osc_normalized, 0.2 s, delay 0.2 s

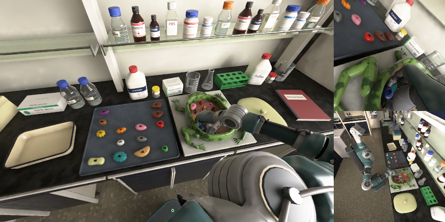R 291 -419 37, 1 -1 -100, 100 -3 1, 17, tips 15 25 125, 15 70 126, 7 44 65, -10 42 58, -22 41 53. Base. Head -38 49. Camera 111 -53 602, 51 -40 -76, -61 -79 0

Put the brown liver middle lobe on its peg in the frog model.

[0.000, 0.000, 0.000, 0.000, 0.000, 0.000, 0.51, 0.000, -0.009, 0.000, 0.000, 0.000, 0.000, 0.000, 0.000, 0.007, 0.001, -0.001, 0.007, 0.000, 0.000, 0.000, 0.000, 0.000, 0.000, 0.000, 0.000]
